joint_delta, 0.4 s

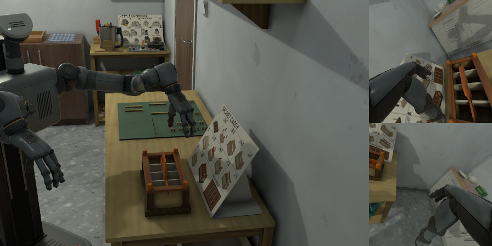R joints 26 65 5 124 63 -98 35, 534 -336 273, 0 0 -100, 100 0 0, 96, tips 17 -13 122, 29 106 123, 6 107 125, -18 107 121. L joints 55 57 -31 101 65 -78 23, 665 207 237, 3 -1 -100, -93 37 -4, 96, tips 17 13 122, 29 -106 124, 6 -107 125, -13 -40 67. Torso joints 536. Base. Camera 1363 -1010 879, -45 80 -40, 87 49 2

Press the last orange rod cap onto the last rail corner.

done
